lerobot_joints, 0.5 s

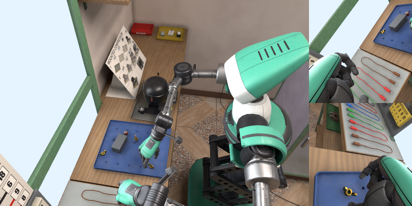R joints 93 11 -90 94 62 -58 35, 466 169 857, 0 -1 -100, 57 82 -1, 34, tips 15 13 125, 15 81 125, 6 44 74, -10 40 66, -21 40 59. L joints 108 90 -76 100 105 -74 -17, 487 417 1037, 1 0 -100, -87 49 -1, 27, tips 16 -18 106, 17 -76 107, 6 -43 74, -10 -40 66, -21 -39 59. Torso joints 190. Base. Camera 374 719 1848, 9 -68 -73, -99 -14 0
{"right_j1.pos": 92.8, "right_j2.pos": 10.8, "right_j3.pos": -89.9, "right_j4.pos": 94.4, "right_j5.pos": 62.0, "right_j6.pos": -57.6, "right_j7.pos": 34.5, "right_grip.pos": 35, "right_thumb_x.pos": 15.1, "right_thumb_y.pos": 13.4, "right_thumb_z.pos": 124.5, "right_index_x.pos": 14.9, "right_index_y.pos": 80.7, "right_index_z.pos": 125.4, "right_middle_x.pos": 6.2, "right_middle_y.pos": 43.6, "right_middle_z.pos": 74.0, "right_ring_x.pos": -9.9, "right_ring_y.pos": 40.5, "right_ring_z.pos": 65.7, "right_little_x.pos": -21.0, "right_little_y.pos": 39.5, "right_little_z.pos": 59.5, "left_j1.pos": 108.1, "left_j2.pos": 89.5, "left_j3.pos": -76.1, "left_j4.pos": 100.2, "left_j5.pos": 105.0, "left_j6.pos": -74.4, "left_j7.pos": -17.4, "left_grip.pos": 28, "left_thumb_x.pos": 16.5, "left_thumb_y.pos": -17.9, "left_thumb_z.pos": 106.5, "left_index_x.pos": 16.6, "left_index_y.pos": -75.8, "left_index_z.pos": 107.4, "left_middle_x.pos": 6.2, "left_middle_y.pos": -43.3, "left_middle_z.pos": 74.0, "left_ring_x.pos": -10.0, "left_ring_y.pos": -40.3, "left_ring_z.pos": 65.7, "left_little_x.pos": -21.2, "left_little_y.pos": -38.5, "left_little_z.pos": 59.5, "t1.pos": 190.4, "forward.pos": 0.0, "left.pos": 0.0, "turn_left.pos": 0.0}

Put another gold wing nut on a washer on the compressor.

{"right_j1.pos": 90.3, "right_j2.pos": 10.6, "right_j3.pos": -91.2, "right_j4.pos": 93.4, "right_j5.pos": 59.9, "right_j6.pos": -55.5, "right_j7.pos": 34.7, "right_grip.pos": 26, "right_thumb_x.pos": 15.2, "right_thumb_y.pos": 19.5, "right_thumb_z.pos": 124.6, "right_index_x.pos": 15.0, "right_index_y.pos": 73.6, "right_index_z.pos": 125.4, "right_middle_x.pos": 6.2, "right_middle_y.pos": 43.7, "right_middle_z.pos": 73.8, "right_ring_x.pos": -9.9, "right_ring_y.pos": 40.4, "right_ring_z.pos": 65.3, "right_little_x.pos": -21.5, "right_little_y.pos": 39.6, "right_little_z.pos": 58.9, "left_j1.pos": 108.1, "left_j2.pos": 89.6, "left_j3.pos": -76.1, "left_j4.pos": 100.2, "left_j5.pos": 105.0, "left_j6.pos": -74.4, "left_j7.pos": -17.4, "left_grip.pos": 28, "left_thumb_x.pos": 16.1, "left_thumb_y.pos": -17.4, "left_thumb_z.pos": 106.9, "left_index_x.pos": 16.7, "left_index_y.pos": -75.0, "left_index_z.pos": 107.3, "left_middle_x.pos": 6.2, "left_middle_y.pos": -43.2, "left_middle_z.pos": 73.5, "left_ring_x.pos": -10.1, "left_ring_y.pos": -40.3, "left_ring_z.pos": 65.3, "left_little_x.pos": -20.5, "left_little_y.pos": -38.7, "left_little_z.pos": 58.8, "t1.pos": 190.4, "forward.pos": 0.1, "left.pos": 0.0, "turn_left.pos": 0.0}
